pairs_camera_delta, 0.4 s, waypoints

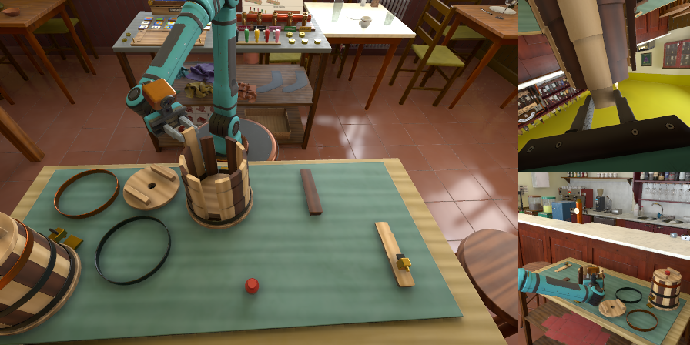R -194 -106 657, 73 50 -46, 69 -54 48, 36. Base. Camera 661, 3 -64 -76

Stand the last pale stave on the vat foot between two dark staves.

position x=+5 y=+7 z=+1 rotation rx=-0.3 ry=+0.3 rz=-0.2 grip=-36 | base forward=+0 left=+0 turn_left=+0.0
